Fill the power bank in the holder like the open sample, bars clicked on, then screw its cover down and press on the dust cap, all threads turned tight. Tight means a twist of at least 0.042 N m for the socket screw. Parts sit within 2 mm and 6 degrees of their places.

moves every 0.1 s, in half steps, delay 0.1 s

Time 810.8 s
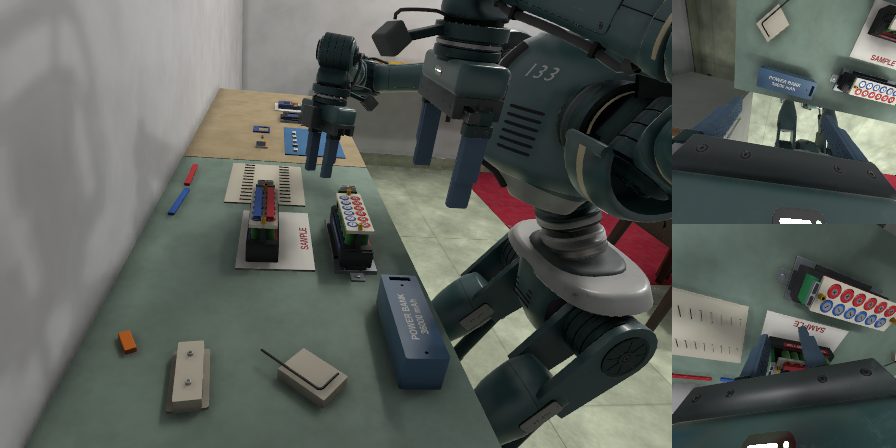C526 R492573458492599487554493416036e516540534 L529538369500600500487500599110e564500306

R420526564497588493496
R412526562497588493500
R407528561495588495497
R399526557495588497500
R393526556495588497496
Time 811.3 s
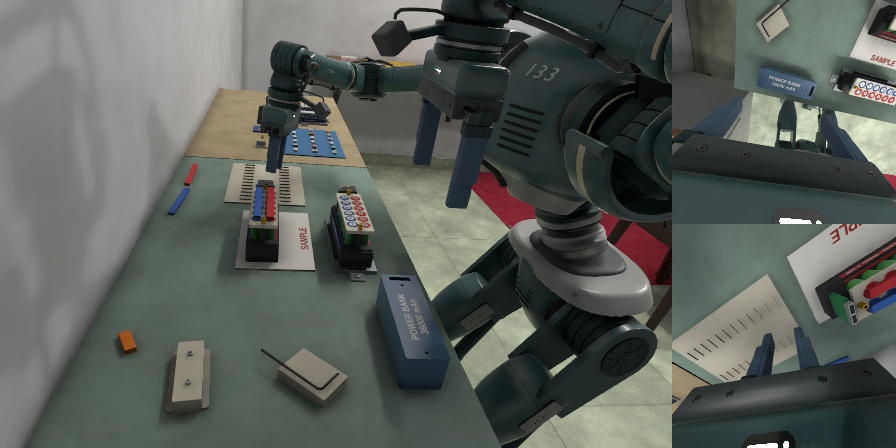C526 R468580476490599490474488404029e520541539 L529538369500600500487500599110e564500306

R387526555494586499500
R384524554494584501497
R385522548493580503500
R386522544495576503500
R400518537495564503500
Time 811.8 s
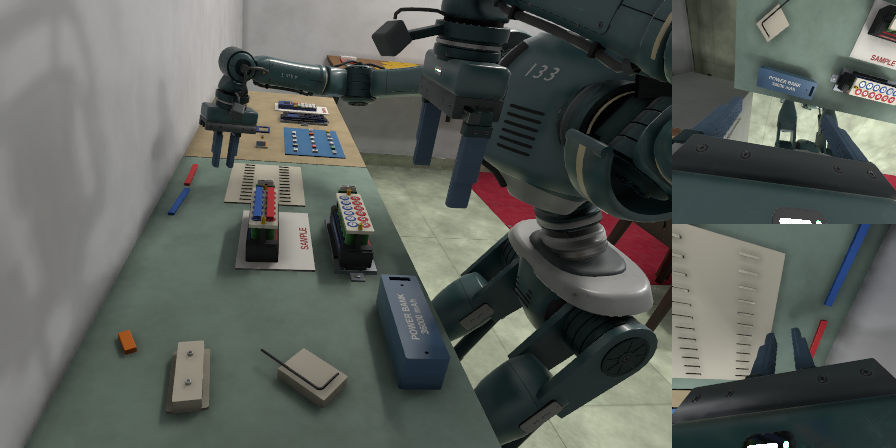C526 R438587490486599494413484453022e513543530 L529538369500600499487500599110e564500306

R420514527497552503497
R445508516497534503500
R465504509500520502500
R483500502
hold
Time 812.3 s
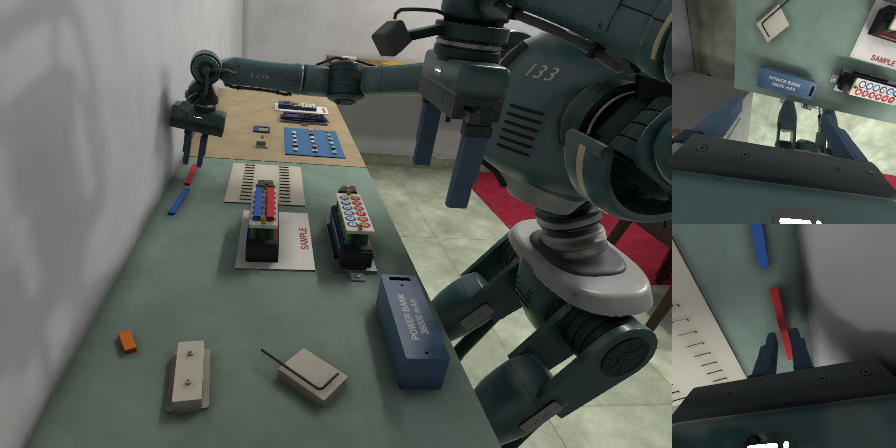C526 R422590497483599497402483487019e505539514 L529538369500600499487500599110e564500306

R498498498500500502500
hold
hold
R500512500
R498524500502500500500
